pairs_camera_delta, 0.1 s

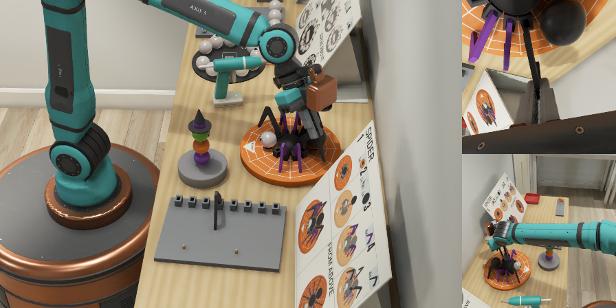R 197 -51 1783, 39 90 21, 75 -44 49, 5. Camera 2042, -3 -76 -65

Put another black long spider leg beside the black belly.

position x=+1 y=+5 z=+5 rotation rx=+0.1 ry=-0.1 rz=-0.2 grip=-5
